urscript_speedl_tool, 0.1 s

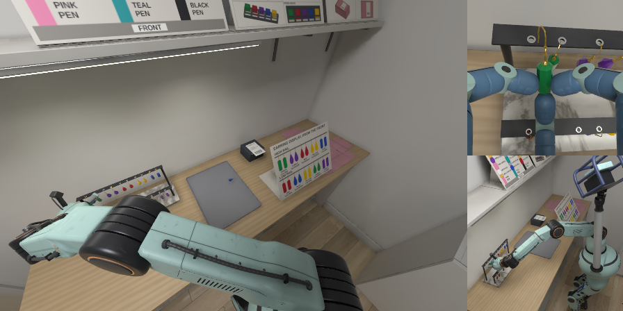R -574 577 315, -35 59 73, 93 29 21, 10, tips 0 -14 132, 11 7 132, -10 6 131. Base. Camera 739, 0 70 72, 100 0 0

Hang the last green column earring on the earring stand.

speedl(in_tool([0.001, -0.005, 0.011, 0.00, 0.00, 0.00]), a=5)
rq_move(242)
set_thumb([0.000, 0.000, 0.000])
set_index([0.000, 0.000, 0.000])
set_middle([0.000, 0.000, 0.000])
set_base([0.000, 0.000, 0.00])
